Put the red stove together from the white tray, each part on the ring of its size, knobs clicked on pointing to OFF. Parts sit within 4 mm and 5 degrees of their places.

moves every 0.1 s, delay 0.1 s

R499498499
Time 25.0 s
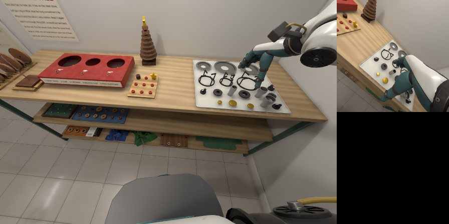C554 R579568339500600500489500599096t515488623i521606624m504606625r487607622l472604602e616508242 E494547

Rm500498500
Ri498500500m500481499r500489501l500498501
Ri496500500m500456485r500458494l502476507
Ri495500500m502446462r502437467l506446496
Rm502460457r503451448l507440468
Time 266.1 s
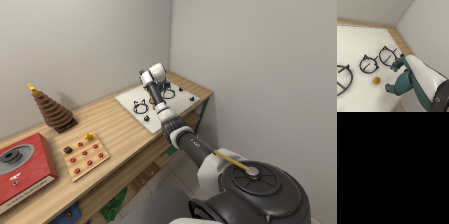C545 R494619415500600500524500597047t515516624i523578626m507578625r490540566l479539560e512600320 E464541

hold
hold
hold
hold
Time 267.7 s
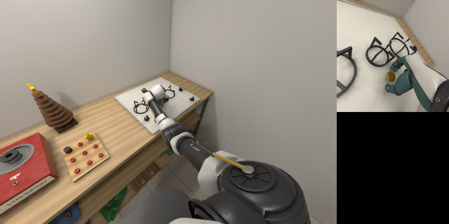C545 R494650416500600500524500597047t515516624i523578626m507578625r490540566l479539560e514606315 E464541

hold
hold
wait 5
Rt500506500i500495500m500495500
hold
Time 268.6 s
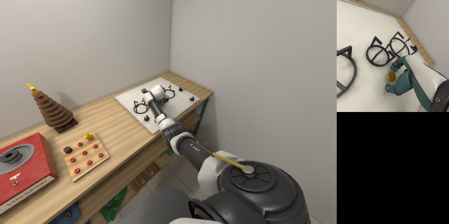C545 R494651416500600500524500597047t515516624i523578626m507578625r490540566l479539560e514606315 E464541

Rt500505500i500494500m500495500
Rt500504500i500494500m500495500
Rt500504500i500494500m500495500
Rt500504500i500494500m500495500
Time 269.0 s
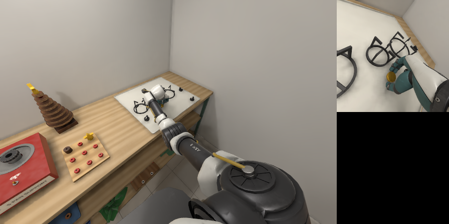C545 R494651416500600500524500597034t515522624i523571626m507571625r490540566l479539560e514606315 E464541

Rt500504500i500494500m500501500
Rt500502500i500498500m500499500
Rt500506499i500498499m500497499r500500499l500501499
Rt501511497i499496498m500494498r500500497l500500498
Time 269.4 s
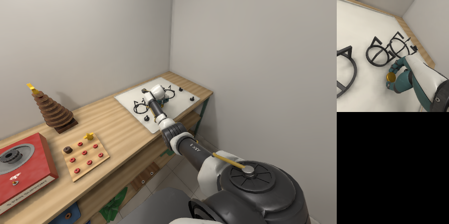C545 R494650416500600500524500597030t515523625i524566626m507570626r490540566l479539560e514606315 E464541

Rt501509498m500496499l501500497
Rt501509498i499494499m500495499r500500497l501500497
R500492498t501509498r500500497
R500484498i500494499r500500497l500500498
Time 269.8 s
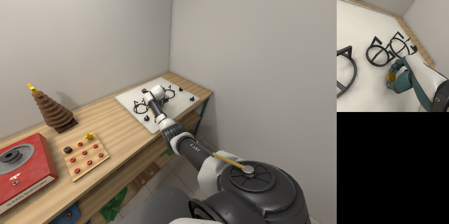C545 R494651416500600500524500597028t515525624i523566625m507569625r490540563l479539557e514606315 E464541

R500470499t501510498r500500497l500500498
R500457499m499495498r500500497l500501498
R499448499500496500500t501511498m499494498l500501498
R498449498500490500500t501512497i499494498r500501498l500501498
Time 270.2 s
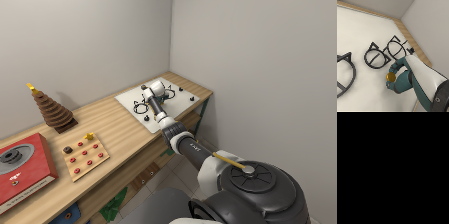C545 R494642416500600500524500597028t515525624i524566626m507568626r490540559l479539554e514605316 E464541

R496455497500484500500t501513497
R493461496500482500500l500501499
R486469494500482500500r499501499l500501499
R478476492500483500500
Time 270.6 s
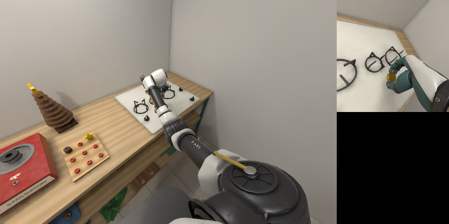C545 R493627416500600500511500599027t515525624i524565625m506568626r490541557l479540552e515602318 E464541

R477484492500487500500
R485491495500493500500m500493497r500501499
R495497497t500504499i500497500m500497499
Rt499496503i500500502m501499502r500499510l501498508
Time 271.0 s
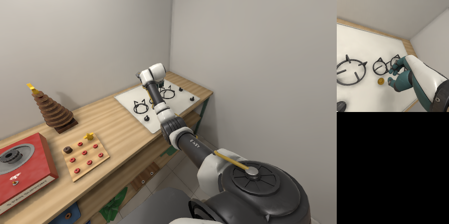C545 R485618413500600500490500600010t516537622i523560624m506562623r490542556l478541551e512600319 E464541

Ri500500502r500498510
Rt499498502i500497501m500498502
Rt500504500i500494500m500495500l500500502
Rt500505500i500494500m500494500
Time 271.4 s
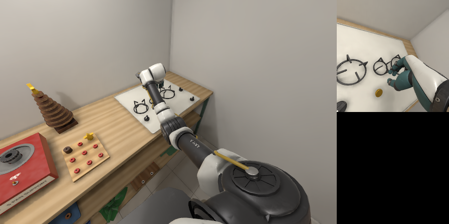C545 R485619413500600500490500600012t515533624i523559626m507561626r490540566l479539559e512600319 E464541

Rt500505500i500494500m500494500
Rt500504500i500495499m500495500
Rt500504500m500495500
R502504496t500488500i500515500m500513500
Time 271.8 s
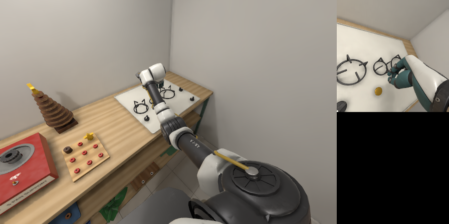C545 R485619413500600500490500600000t515539624i524552626m506554626r490540566l479539559e512600319 E464541

R506516492501500500500t500476500i501525501m500525500
R510530487502500500500i500521500
R514540484503500500500i500514499m500513499
R514544484
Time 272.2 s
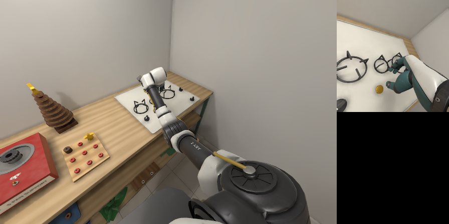C545 R487625411500600501490499599038t515520625i524572626m507574626r490540566l479539559e515606316 E464541

R514546485i500503500
R509542488501500501500
R505535493
R501525497
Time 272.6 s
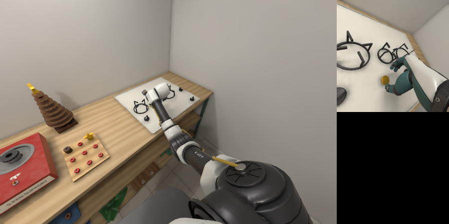C545 R492640407500600503490497599047t515516624i524578625m507578625r490540566l479539559e522617308 E464541

R500517498
R500510498
hold
hold
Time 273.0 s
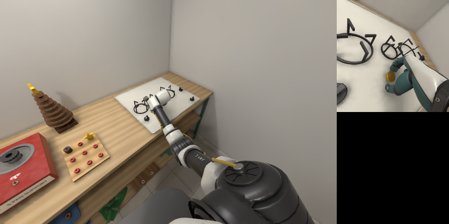C545 R492650406499600504490496599047t515516624i524578626m507578625r490540566l479539559e524619306 E464541

hold
Rt500506500i500495500m500496500
hold
Rt500505500i500494500m500496501
Rt500504500i500494500m500496501
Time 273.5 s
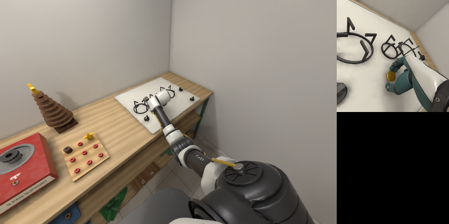C545 R493651406499600504490496599040t515520625i524574626m507575625r490540566l479539559e524619306 E464541

Rt500504500i500494500m500495500
Rt500504500i500494500m500494500
Rt500504500i499500500m500494500
Rt500499500i500501500m500494500
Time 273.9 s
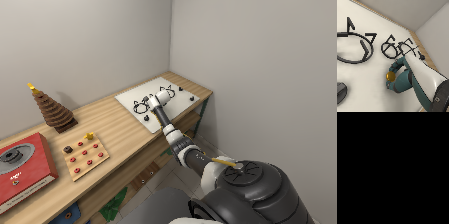C545 R493651406499600504490496599030t515524625i524568626m507570626r490540566l479539559e524619306 E464541

Rt500506499i499496499m500498499
Rt500512497i499492498m499497497r500500497l500500498
Rt500511498i500494499m499498498l501500497
Rt501511498m500496499r500500497
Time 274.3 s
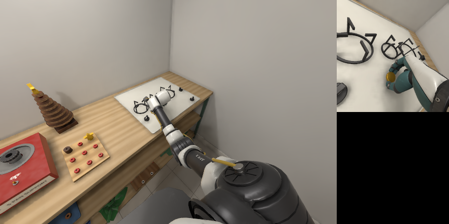C545 R493651406499600504490496599029t515524625i523567625m506568625r490540565l479539559e524619306 E464541

Ri499494499m500496499r500500497l501501497
Rr500500497
Rr500500497l500500498
Rr500500497l500500498
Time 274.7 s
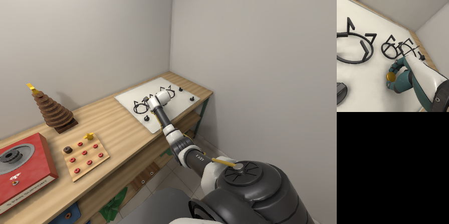C545 R493651406499600504490496599028t515525625i524567626m506568625r490540561l479540555e524619306 E464541

R499496499
R499493499t501511497m500495498r500501497l500501498
R499487499i499493498l500501498
R500479499t501512497
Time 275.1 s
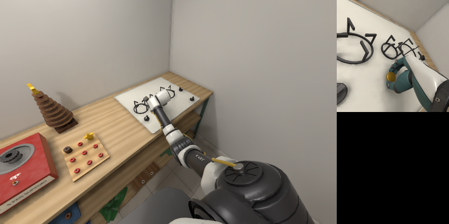C545 R492650406499600504490496599028t515525625i523567626m506568625r490540558l479540553e524619306 E464541

R500467499r500501499l500501499
R500454499t502513497
R498444501499500499500t502514497i499492498m500495499r500502499
R495441504498500499500t502515496m500494498
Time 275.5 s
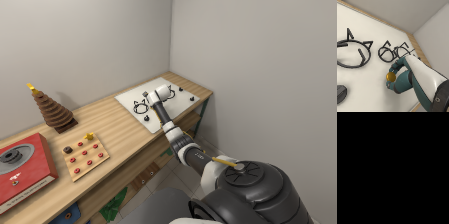C545 R492640406499600504490496599028t515525624i523567626m506568625r490541556l478542551e523617308 E464541

R489448511497500500500
R481462519497499500500r499501500
R480477519
R487489511
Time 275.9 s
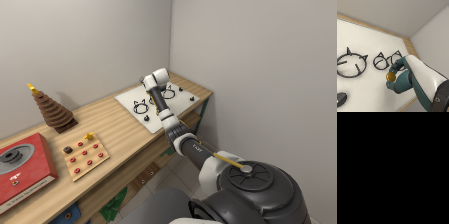C545 R490623409500600501490499600027t515525624i524567626m506568625r490543556l478542551e516606317 E464541

hold
hold
hold
R500498499
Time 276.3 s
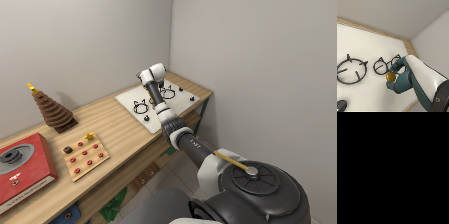C545 R486619413500600500489500599027t515525624i524567626m506568625r490543556l478542551e513601319 E464541

hold
B500504506
B500511517
B500520531
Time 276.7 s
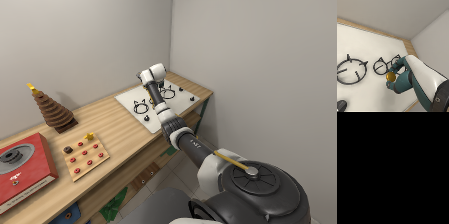C545 R485619413500600500489500599027t515525624i524567626m506568625r490543556l478542551e512601318 E464541

B499528543
B499536554
B498542563
Rt500514497 B498547571
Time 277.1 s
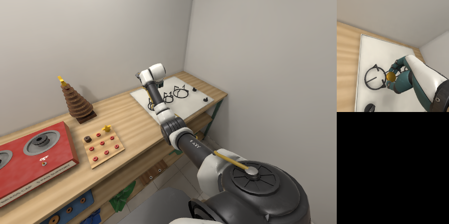C545 R485619412500600500489500599027t515525624i524567626m506568625r490543556l478542551e512601318 E464541

B497549575
B497551578
B497551579
B497551580
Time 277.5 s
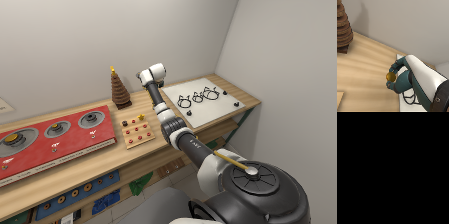C545 R486619413500600500489500599027t514525624i524566626m506568625r490543556l478542551e508601317 E464541

B497549576
B497546569
B498541562
B499534553
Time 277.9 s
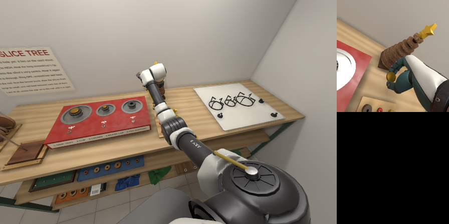C545 R486619413500600500489500599027t514525624i523566626m506568625r490543556l478542551e509601317 E464541

B499527542
B499520530
Rt502515497 B500511517
hold
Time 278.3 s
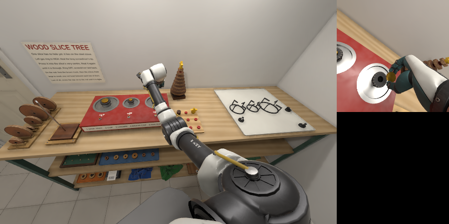C545 R486619413500600500489500599027t514525624i524566626m506568625r490543556l478542551e514601319 E464541

hold
hold
hold
hold
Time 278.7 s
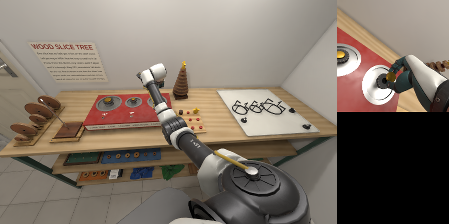C545 R486619413500600500489500599027t515525625i524566626m506568625r490543556l478542551e513601319 E464541

hold
hold
hold
hold
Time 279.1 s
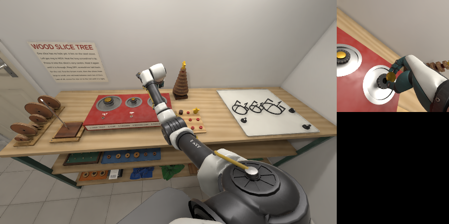C545 R486619413500600500489500599027t515525625i524566626m506568625r490543556l478542551e513601319 E464541

R501502497
R501507496
R501513495
R501514496
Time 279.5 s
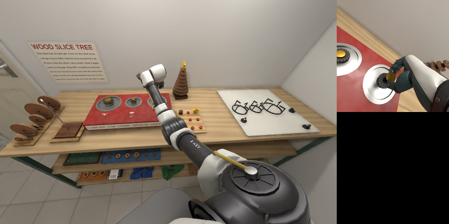C545 R486620413500600500489500599027t515525625i524566626m506568625r490543556l478542551e513602318 E464541

R501510497
R500503498
hold
R500498498
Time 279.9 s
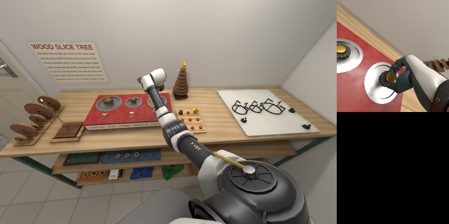C545 R486625412500600500489500599027t515525625i524566626m506568625r490543556l478542551e514604317 E464541

hold
Ri499491497m500495498
hold
R500501498
R500505498
R500507498
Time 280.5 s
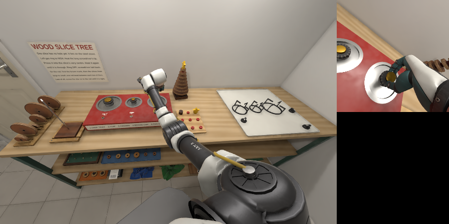C545 R486625412500600500489500599027t515525625i524566625m506568625r490543556l478542551e514604317 E464541

R500506499
R499503499
hold
hold
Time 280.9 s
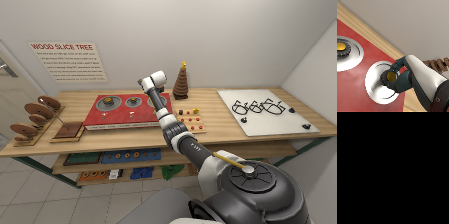C545 R486628412500600500489500599027t515525625i524566625m506568625r490543556l478542551e515605316 E464541

hold
Rt502511497i499494498m500496499
Rt501504500i500498500m500499500
Rt500499500i500501500m500501500
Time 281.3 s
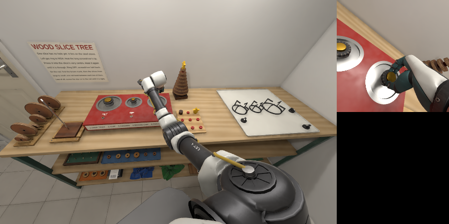C545 R486628412500600500489500599028t514525624i524566625m506568625r490543556l478542551e515605316 E464541

Rt500497500i500503500m500503500
Rt500495500i500505500m500505500
Rt500490500i500511500m500511500r500498503l500498504
Rt501490500i500509500m500508500r500499503l500499503
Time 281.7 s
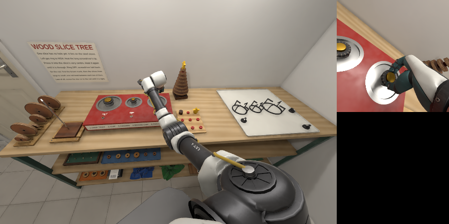C545 R486628412500600500489500599033t514522625i524570625m506571625r490543556l478542551e515605316 E464541

Rt501494499r500498506l501498505
Rt500500499m500503500r500499503l501500503
Rt500502500l500500503
R500497499i500499500r500500502l500500502
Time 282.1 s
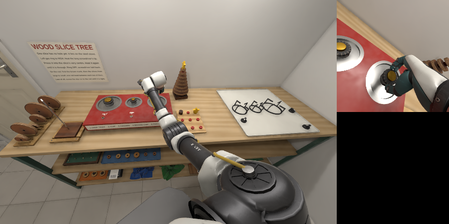C545 R486629412500600500489500599049t515514624i524578625m506579625r490541562l478540556e515605316 E464541

R500493498m500501501
R500487498m500499501r500500502l501500501
R500480499m500498500r500500502l501500501
R500478499r500500502
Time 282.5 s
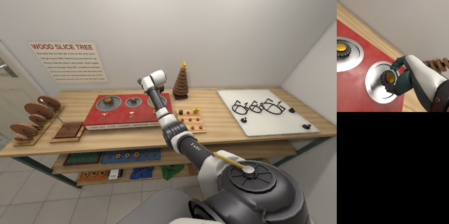C545 R486626412500600500489500599048t515516624i524578625m506580626r490541564l478540558e515605316 E464541

R500484499l500499501
hold
R500497498
hold
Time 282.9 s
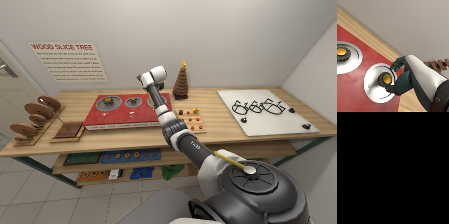C545 R486622412500600500489500599048t515516624i524578625m506578625r490541565l478539560e514603318 E464541

hold
R500498499t500499500i500502500m500499500
Rt500494501i498509502m499490497
Rt500484501i495518501m499472478
Rt500477499i494523498m500468459
Rt500479498i493518497m500479461
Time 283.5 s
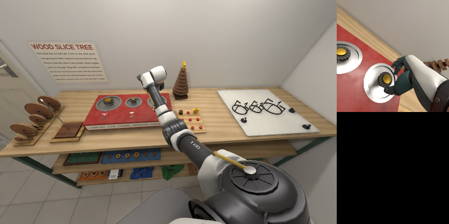C545 R486622412500600500489500599055t515504626i521592627m506556611r490541565l478539560e514603318 E464541

Ri498510498m500495476
Ri498503499m501498491
Rm501500494
hold
